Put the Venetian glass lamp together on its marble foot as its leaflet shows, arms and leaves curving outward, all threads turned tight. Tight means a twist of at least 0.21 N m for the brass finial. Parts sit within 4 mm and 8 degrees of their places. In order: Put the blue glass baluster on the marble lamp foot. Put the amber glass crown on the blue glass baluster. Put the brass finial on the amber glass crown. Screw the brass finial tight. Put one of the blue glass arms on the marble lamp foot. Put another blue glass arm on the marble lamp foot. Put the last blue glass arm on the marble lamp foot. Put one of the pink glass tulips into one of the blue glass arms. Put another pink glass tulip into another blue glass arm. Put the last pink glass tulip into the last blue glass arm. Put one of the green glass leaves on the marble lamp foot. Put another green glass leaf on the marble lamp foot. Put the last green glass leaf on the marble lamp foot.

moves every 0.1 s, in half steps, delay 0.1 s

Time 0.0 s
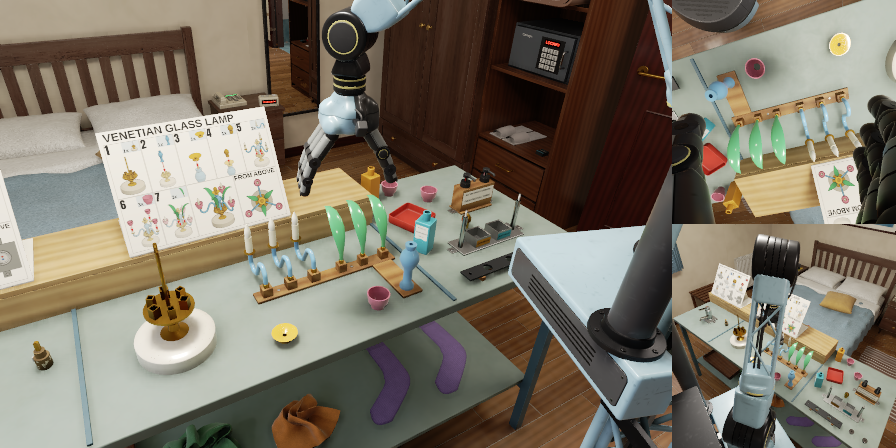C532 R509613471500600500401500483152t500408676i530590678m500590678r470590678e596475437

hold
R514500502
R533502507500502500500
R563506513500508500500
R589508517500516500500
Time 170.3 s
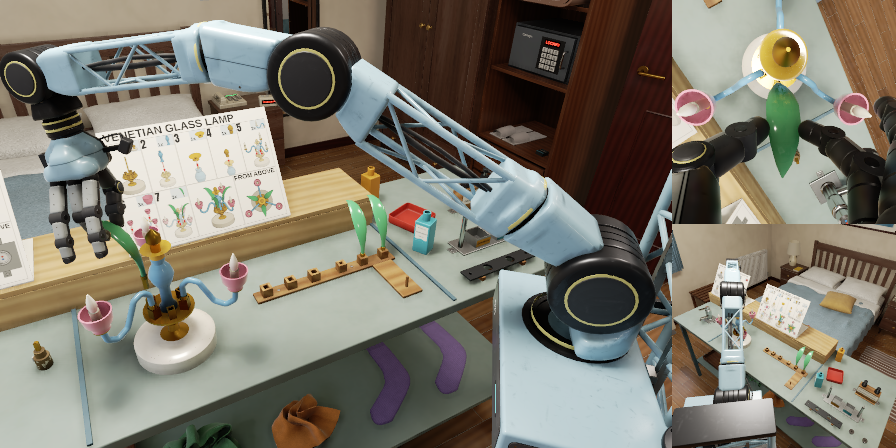C532 R397623441520597490495491401028t500473675i530595676m500524677r470594676e496547424

hold
hold
hold
R500502502
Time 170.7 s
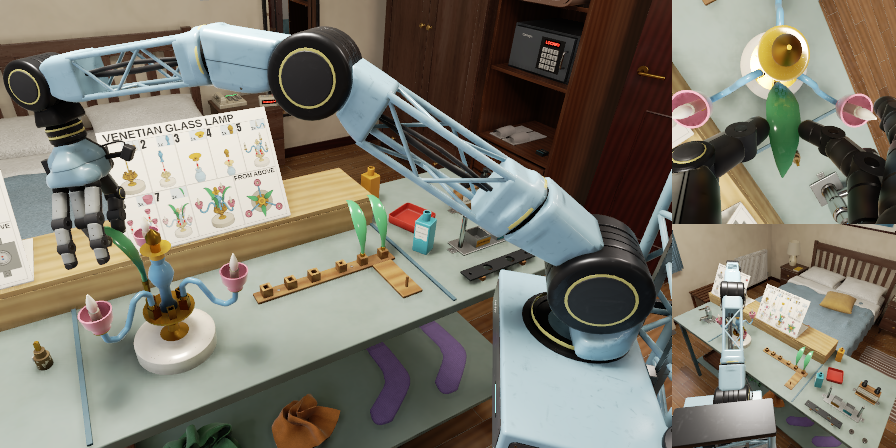C532 R398626441520597490495490401028t500473675i530595676m500524677r470594676e496547424

R500504502500498498500
R502504500
R502504500498498498500
R502504500
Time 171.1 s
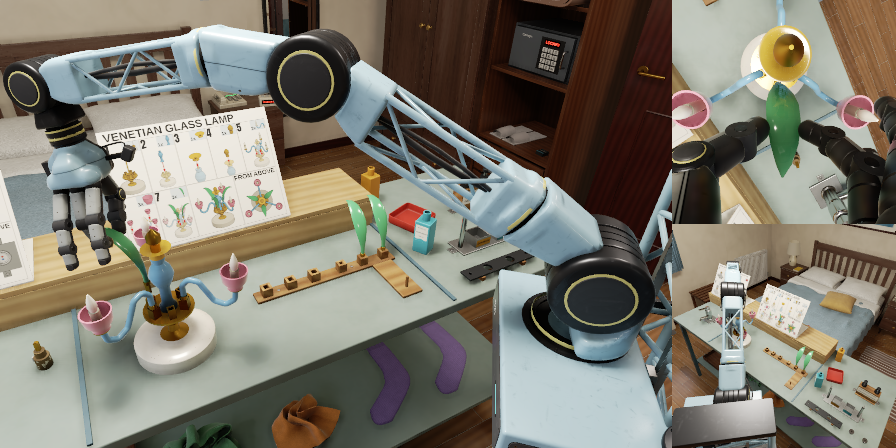C532 R398627441521597489496490401028t500473675i530595676m500524677r470594676e496548424

R500506502
R498506500
R500506498
R500506500e499500490
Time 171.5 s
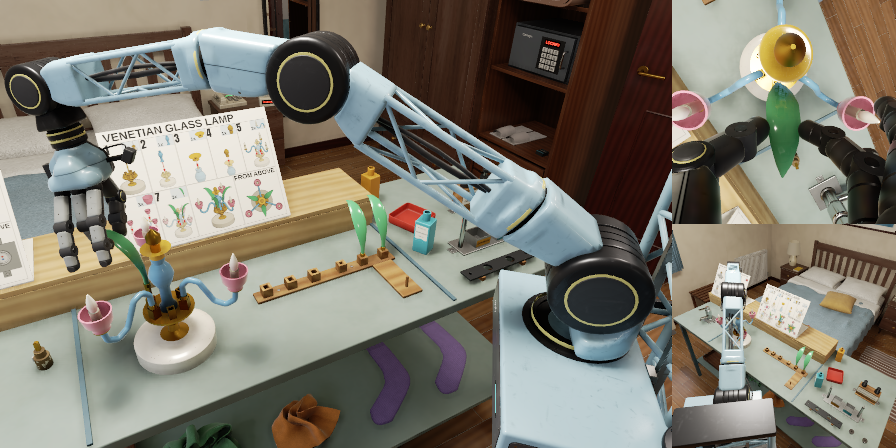C532 R398629441521597489497489401028t500473675i530595676m500524677r470594676e496549425

R500506500e499500492
hold
R502500502
hold
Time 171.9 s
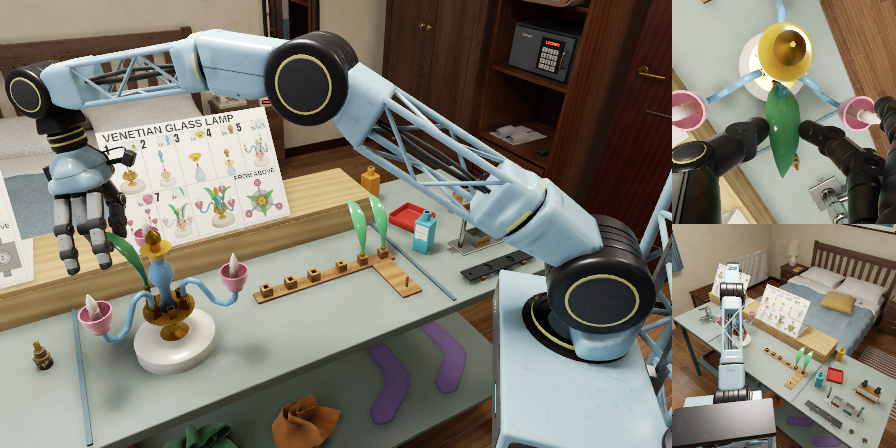C532 R398630441521597489497489401028t500473675i530595676m500524677r470594676e495549424

hold
R500508500
R500514500
R500518500
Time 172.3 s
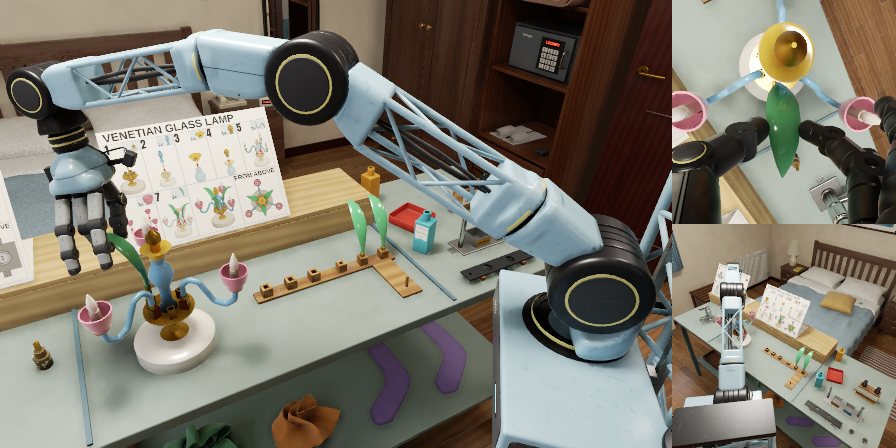C532 R398631441521597489497489401028t500473675i530595676m500524677r470594676e495549424

R500516500502500498500
R500516500
R500514500
R500508500
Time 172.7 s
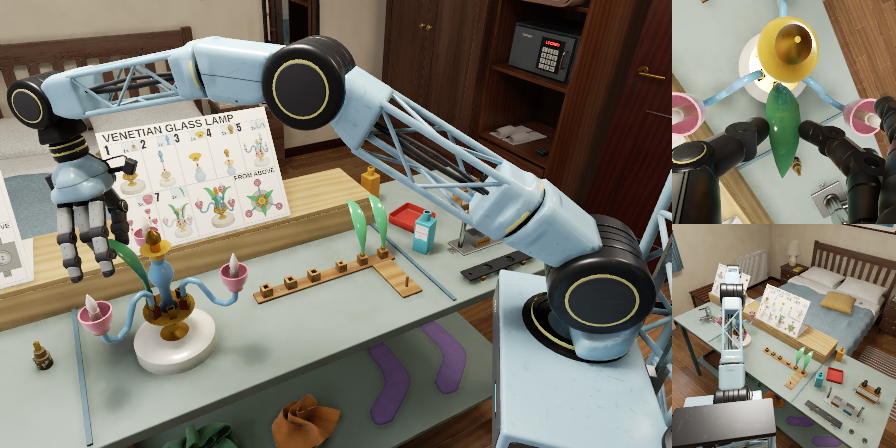C532 R398634441522597489497490401028t500473675i530595676m500524677r470594676e494550424

hold
R500500500
hold
Rt500507498m500488497
Rt500502499m500496499
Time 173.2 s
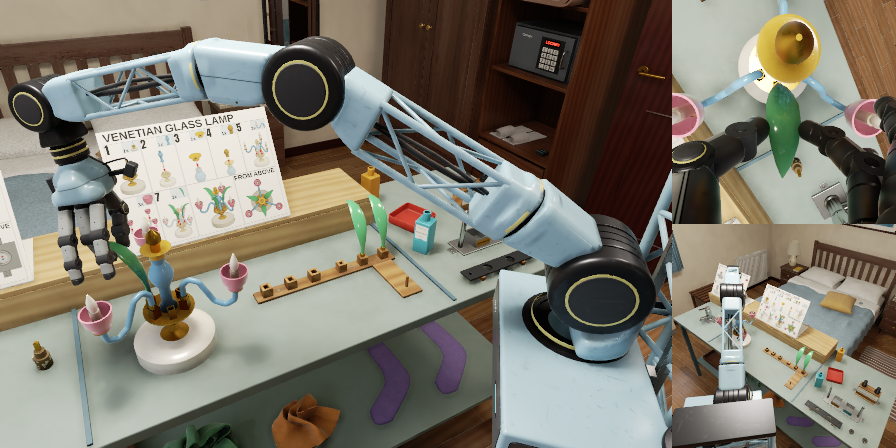C532 R398635441522597489497490401028t500473675i530595676m500524677r470594676e494551424

Rt500499500m500501500
R500500500500502500500
Rt500499500
Rt500499500m500500499
Rt500497500m500503500
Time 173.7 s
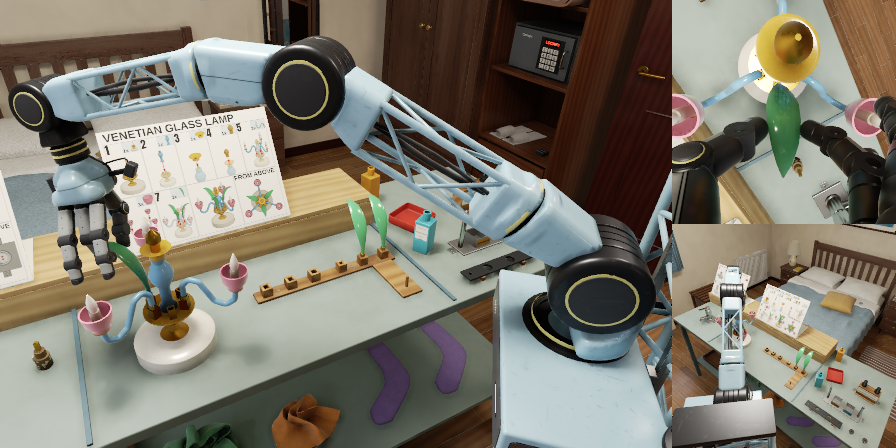C532 R398635441522597489496490401031t500472676i530595676m500526678r470594676e494551424

Rt500495500m500505500
Ri500504498m500504500r500504498
Ri500515492r500515492
Ri500520488m500501500r500520489
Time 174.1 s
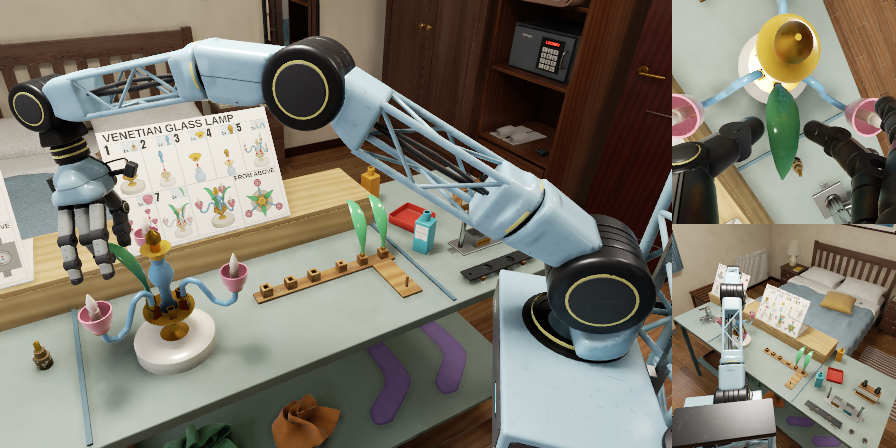C532 R398635441522597489496490401040t500467676i530597675m500531678r470597675e494551424

R500496500i500519488r500519488
R496478503i500515489r500514490
R493458505r500510492
R493446509i500506495
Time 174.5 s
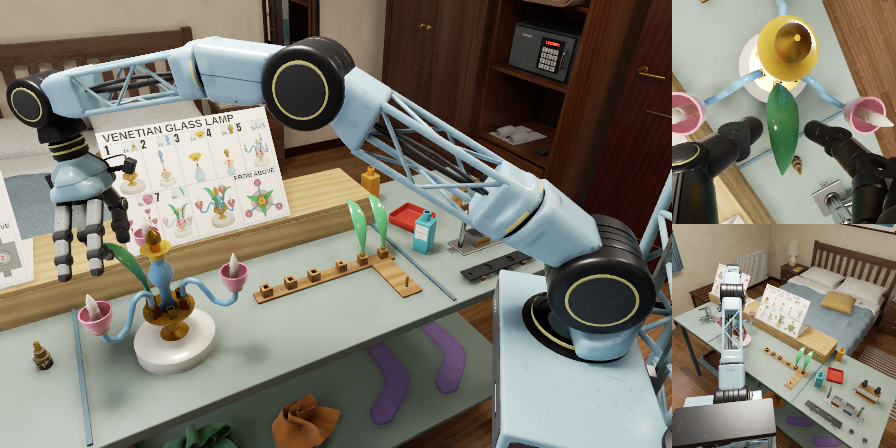C532 R397633442522597489496490401041t500467676i530618662m500531678r470617663e494551424

R502446516r500504497
R527456532500506500500
R556466549502514500500r500501499
R581476559504526501500
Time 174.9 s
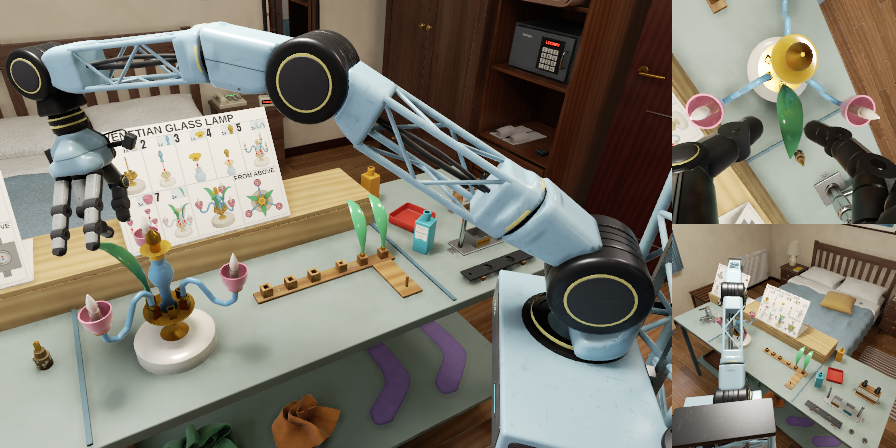C532 R400622447522597489493490401041t500467676i530624657m500531678r470625657e496549425

R592488565505536503500
R601496570505546503500
R606502576505552503500
R610506577505556503500
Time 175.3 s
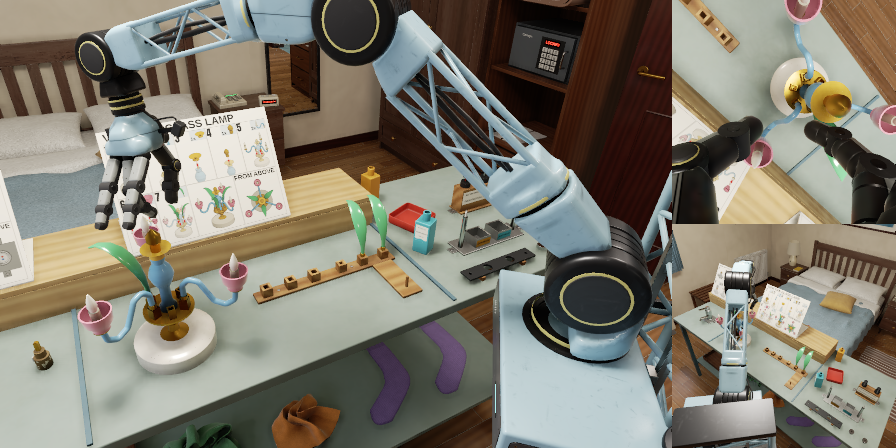C532 R417620459517598487470493405041t500467676i530624657m500531678r470624657e512529429

R612510575502558502500
R612514575502558502500
R610516575502556502500e561456503
R610518575500552500500
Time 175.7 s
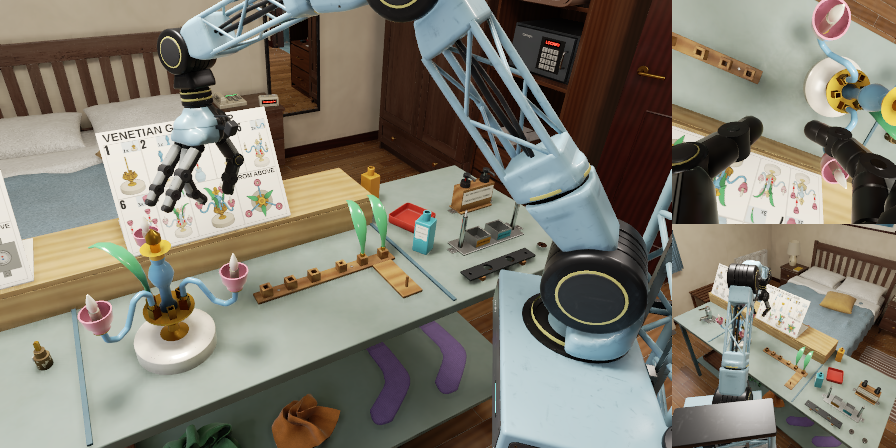C532 R440623474509598484434494425041t500467676i530624657m500531678r470625657e529516432

R610520573498546500500
R610524575498532500500
R610524575500518500500
R607526571500508498500
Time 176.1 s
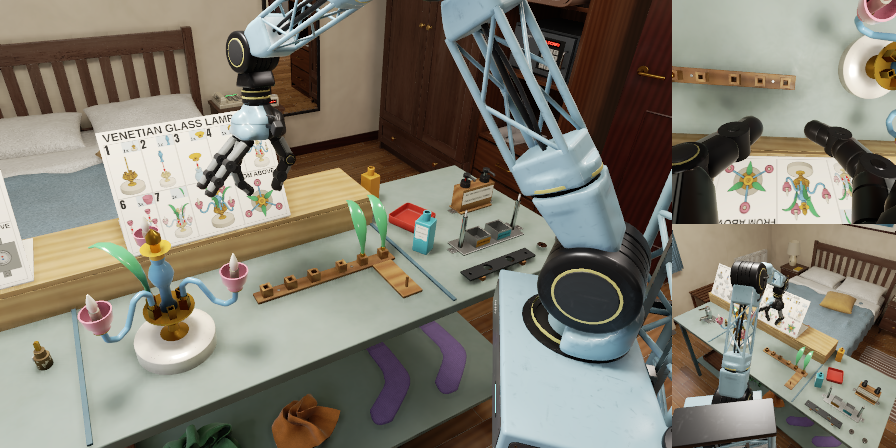C532 R463627490502598482413493451041t500467676i530624657m500531678r470625657e540509434

R607530571
R608534573
R607536571502500500500
R607540567
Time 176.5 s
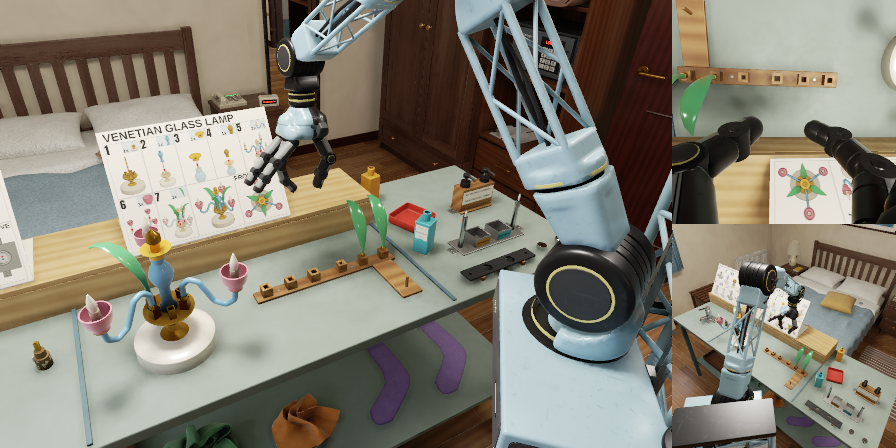C532 R488634507502598481411493454041t500467676i530624657m500531678r470625657e548508441

R605542568
R598548561
R584552552
R561554534e498518531
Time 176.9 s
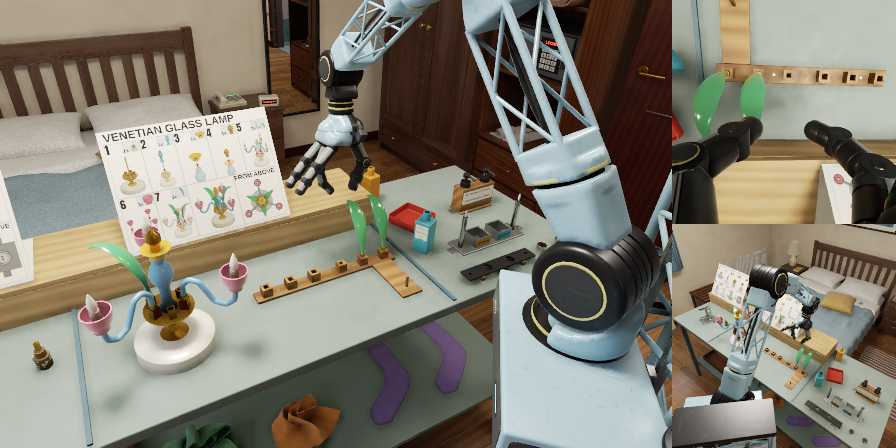C532 R509644521502598481411493454041t500467676i530624657m500531678r470625657e553509449

R537552517
R517550504
R508544497
R501538494
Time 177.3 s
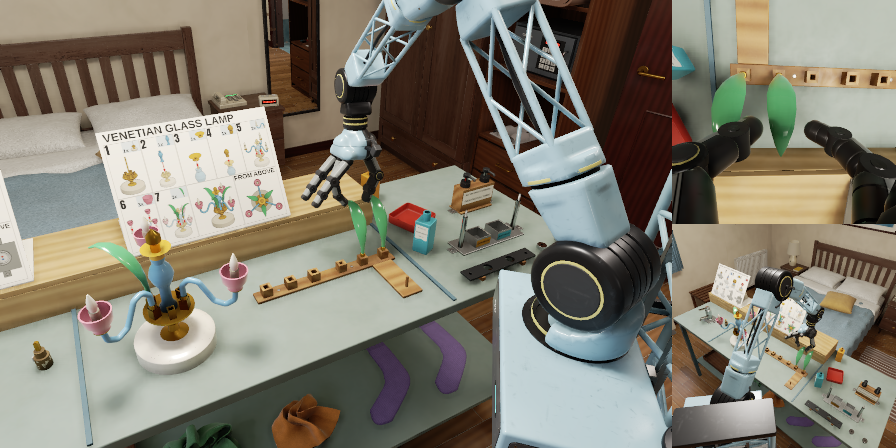C532 R516654524502598482411493454041t500467676i530624657m500531678r470625657e553513455

R499532492
R499520494
R499510496
hold
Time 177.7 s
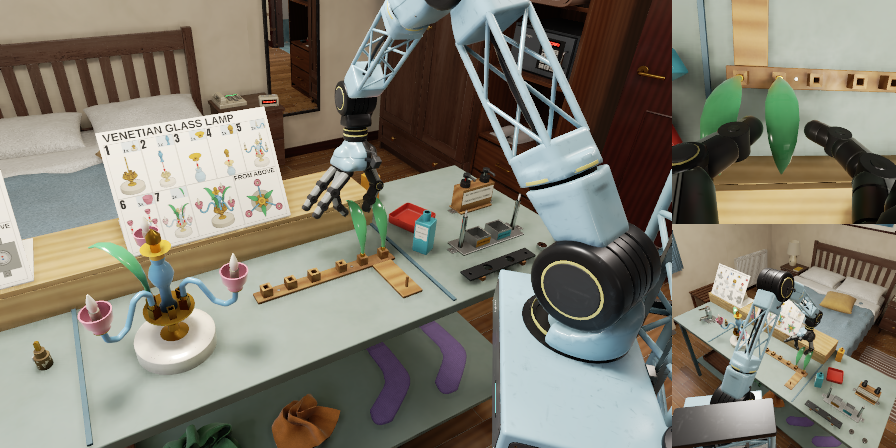C532 R517661523502598482411493454041t500467676i530624657m500531678r470625657e551515457

R500500500
hold
hold
Rt500502500m500499500
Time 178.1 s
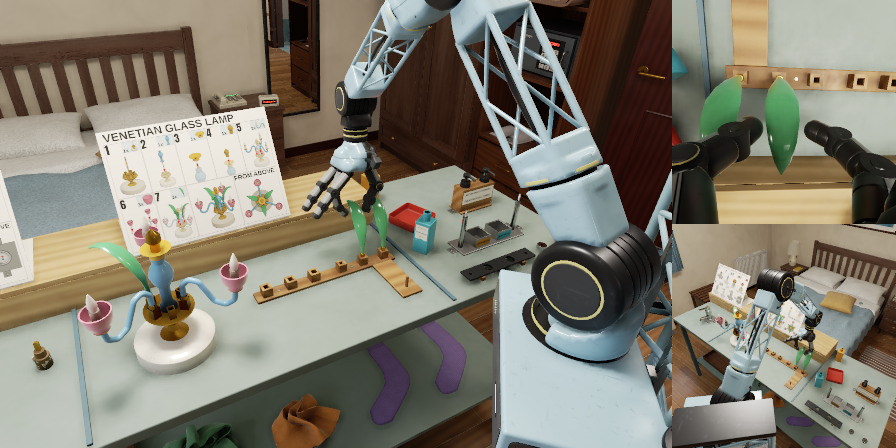C532 R517661523502598482411493454041t500467676i530624657m500531678r470625657e551515457

Rt500505500m500495500
Rt500509500m500492500
Rt500511500m500490500
Rt500502500m500498500
Rt500503498i500496503m500492497r500496504
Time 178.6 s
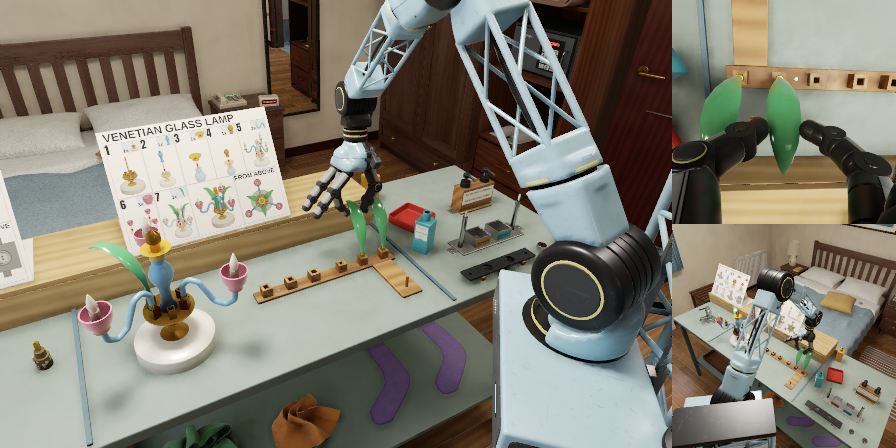C532 R516661523502598482411493454029t500474676i530624657m500526678r470625657e551515457

Rt500507497i500493506m500486495r500493506
Rt500509497i500492506m500485495r500493506
Rt500510497i500492506m500485495r500492506
Rt500511497i500492506r500492506
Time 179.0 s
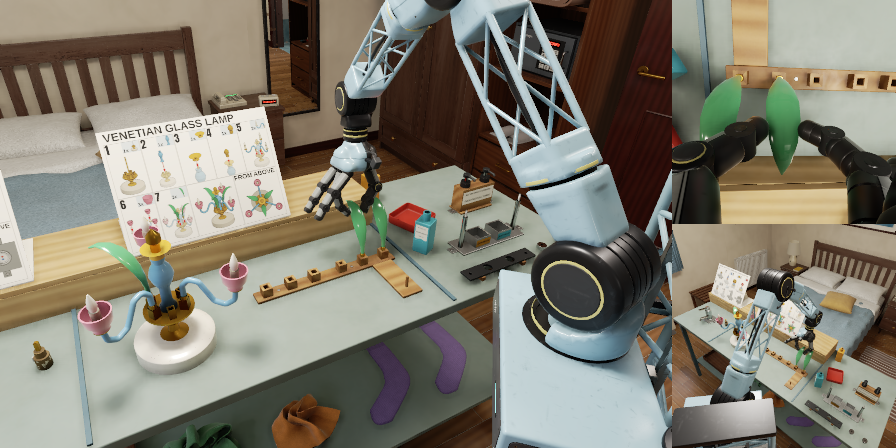C532 R516661523502598482411493454028t500473675i530618662m500524677r470619662e551515457

R500496500i500492505r500492506
R500478500i500492505r500492505
R500458500t500510497i500492505r500492505
R497446496i500492505r500493504
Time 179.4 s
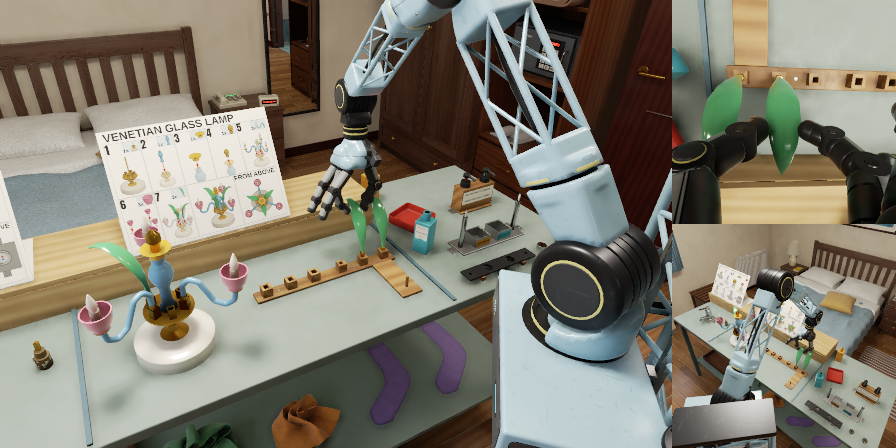C532 R516659523502598482411493454027t500474675i530608669m500524677r470609669e552515456

R488444490500502500500i500492504r500493504
R464446473500508500500i500492504
R437448455500514500500
R414452436500524500500i500496502r500497501
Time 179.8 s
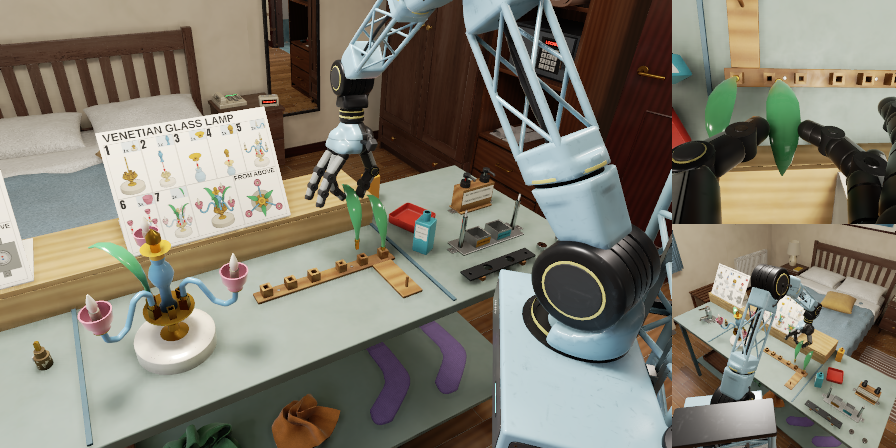C532 R513648521501598482410493456027t500474675i530598674m500524677r470601674e554510450

R400454426502534500500
R396458422502540500500r500497501
R395460420500540500500r500497501
R394462422498540502500
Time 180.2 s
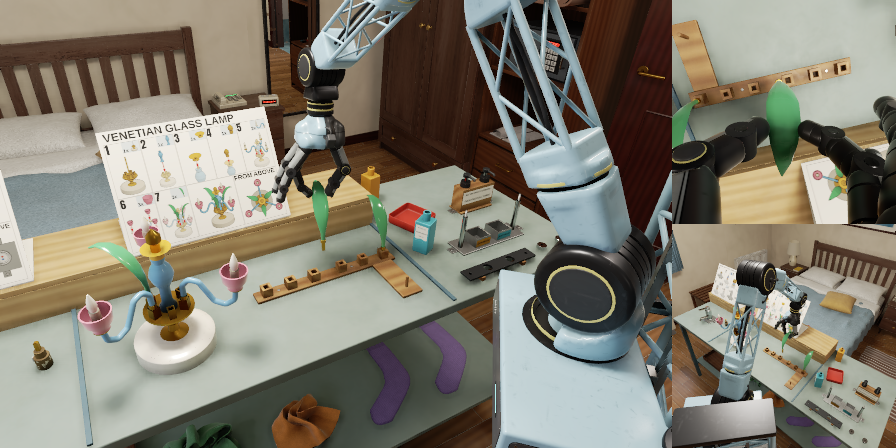C532 R491637504497599484402494481027t500474675i530595676m500524677r470597675e551505438

R394462422498540502500
R393464420498542502500
R393466419498542502500
R393468420498540502500e473500451
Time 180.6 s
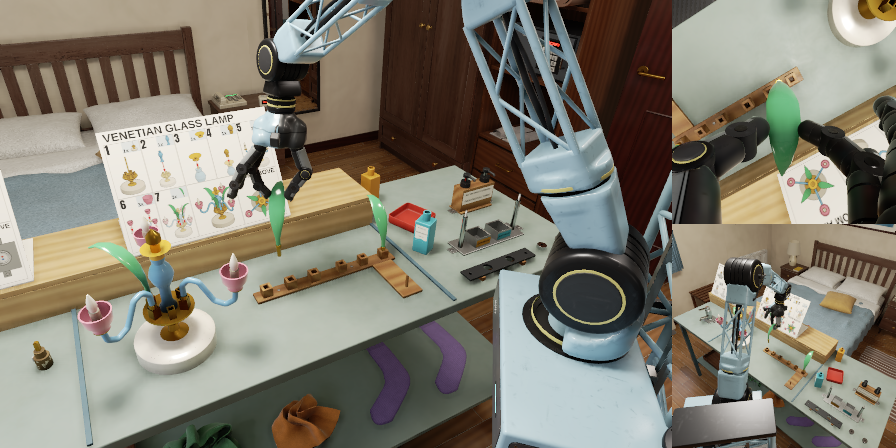C532 R468630487492599485401493511027t500474675i530595676m500524677r470595676e546504428

R393468420497540505500e469502454
R393472420497540505500
R396474422496538503500
R405480427496530503500
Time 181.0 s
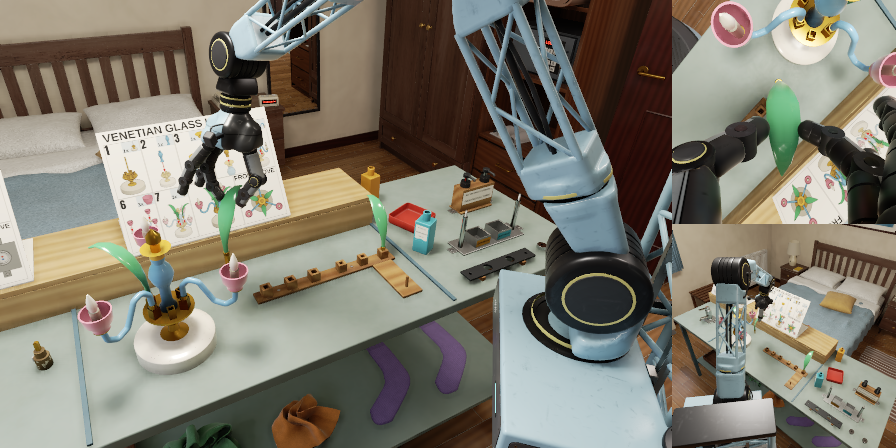C532 R446623470486598487409492540027t500474675i530595676m500524677r470595676e540504419

R416488435496522503500
R437502453499514504500
R455516468
R477522483498502502500
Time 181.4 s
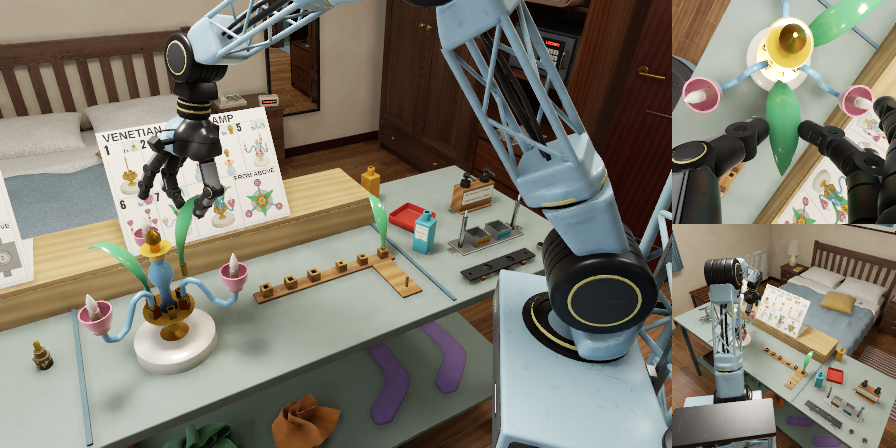C532 R430622458483598488416492553027t500474675i530595676m500524677r470595676e533507413

R493524493
R500516500
hold
hold
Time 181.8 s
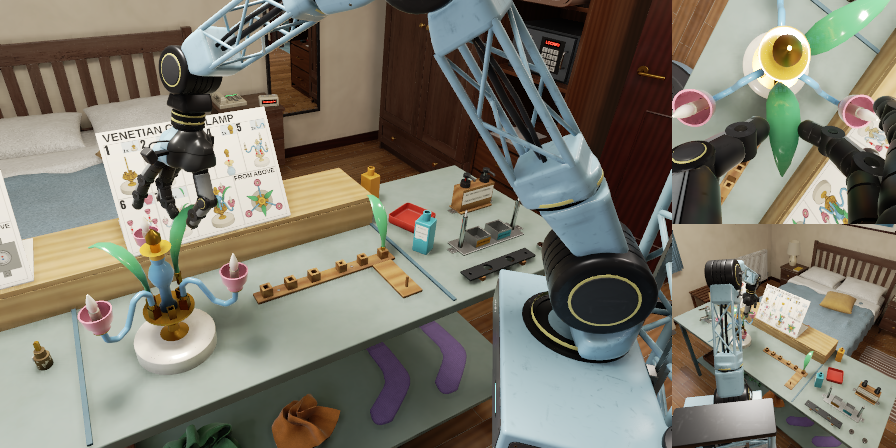C532 R427626457483598487416492553027t500474675i530595676m500524677r470595676e530509413

hold
hold
R500502502500498502500
R502504502
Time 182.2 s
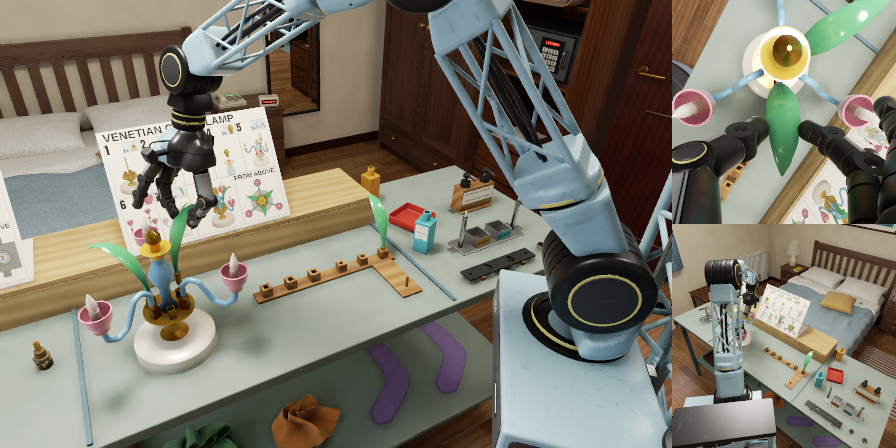C532 R428626457482598487416492553027t500474675i530595676m500524677r470595676e530509413

R502506502500498502500
R500506502500498502500
R500506502
R502506500
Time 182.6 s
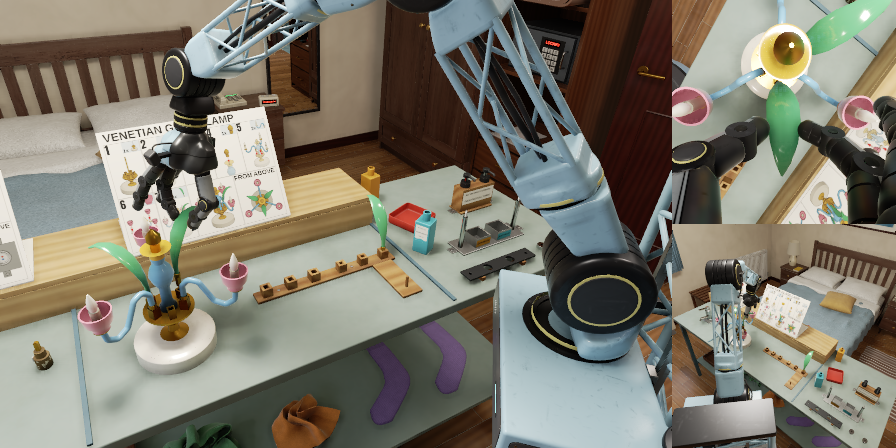C532 R428628457481597487415491552027t500474675i530595676m500524677r470595676e530509414

R502506500
R500506500
R500506500
R500506500
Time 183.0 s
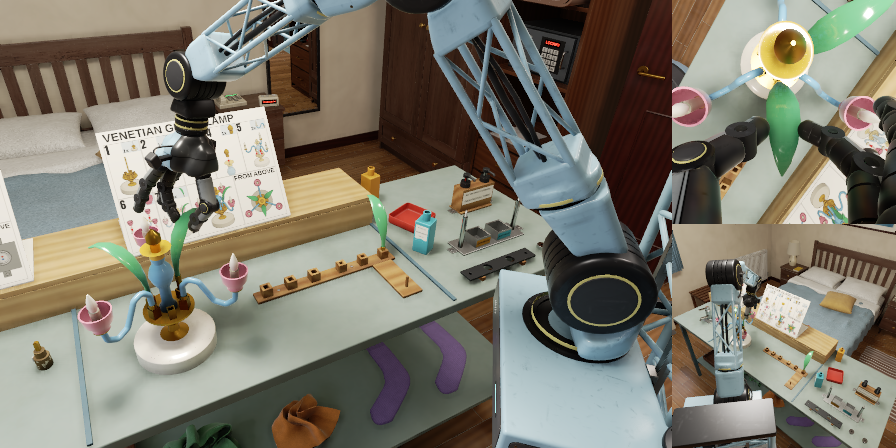C532 R428629457481597487415491552027t500474675i530595676m500524677r470595676e530509414

hold
hold
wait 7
R500506500
R500514500
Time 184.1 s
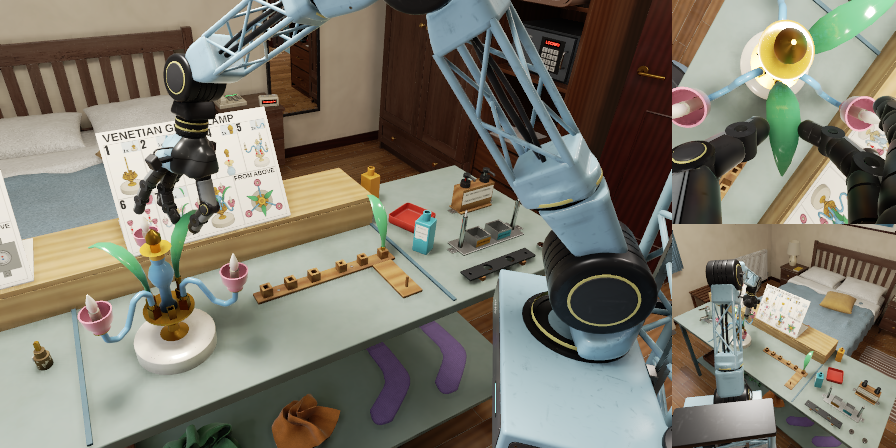C532 R428630457481597487415491552027t500474675i530595676m500524677r470595676e530509414

R500518500
R500516500
R500516498
R500514498
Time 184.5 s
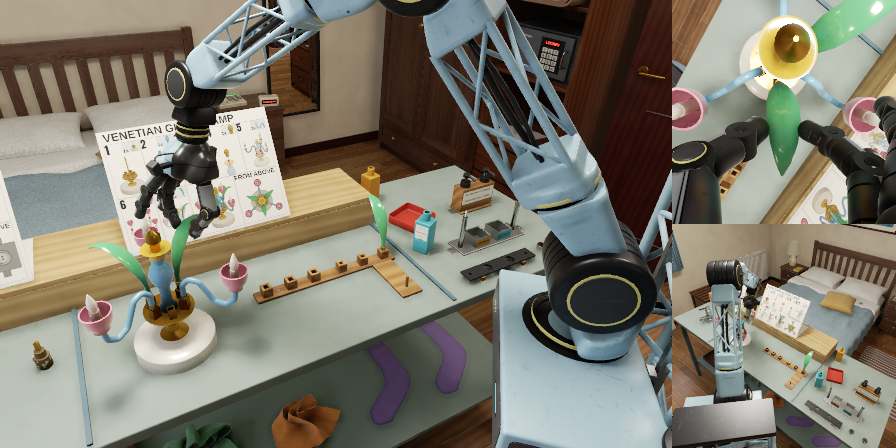C532 R428632457481597487415491552027t500474675i530595676m500524677r470595676e529510415

R500510500
hold
hold
hold
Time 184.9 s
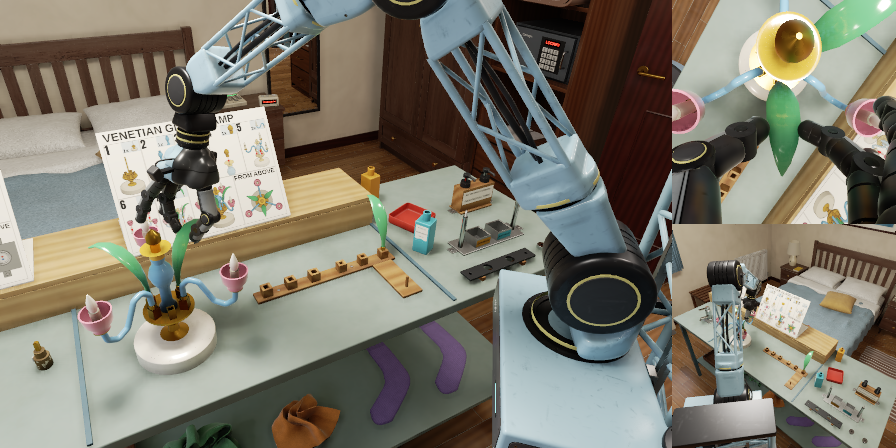C532 R428635457481597487415491552027t500474675i530595676m500524677r470595676e528511415

hold
Rt500505499m500493498
Rt500499500m500499500
Rm500501500
hold
R500500500500500498500t500499500m500501500
hold
Rt500495500i500502499m500504500r500502499
